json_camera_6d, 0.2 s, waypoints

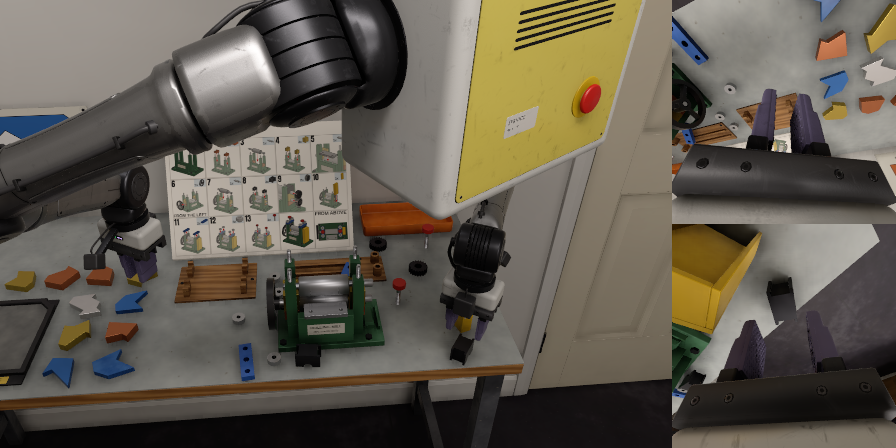R 237 181 1045, 1 82 57, 86 29 -43, 44. L -342 79 1009, 1 82 57, -90 -24 36, 18. Base. Camera 830, -1 -82 -57
{"right": {"position": [0.237, 0.181, 1.045], "rotation": [0.516, -0.493, 0.700, 0.857, 0.287, -0.429], "gripper": 0.044}, "left": {"position": [-0.342, 0.079, 1.009], "rotation": [-0.427, 0.524, -0.737, -0.904, -0.237, 0.356], "gripper": 0.018}, "base": [0.000, 0.000, 0.000]}

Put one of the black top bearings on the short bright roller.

{"right": {"position": [0.236, 0.193, 1.054], "rotation": [0.517, -0.493, 0.700, 0.856, 0.288, -0.429], "gripper": 0.044}, "left": {"position": [-0.342, 0.079, 1.009], "rotation": [-0.427, 0.524, -0.737, -0.904, -0.237, 0.356], "gripper": 0.018}, "base": [0.000, 0.000, 0.000]}
